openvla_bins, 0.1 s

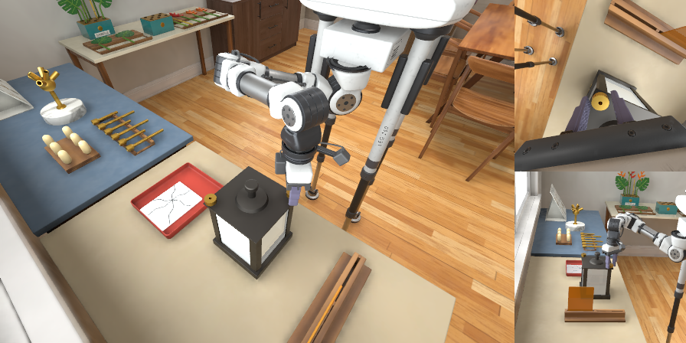R 84 50 592, 1 70 71, -2 71 -70, 38. Base. Camera 662, -1 -70 -71

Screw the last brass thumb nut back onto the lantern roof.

128 128 128 129 97 95 89 128 128 128
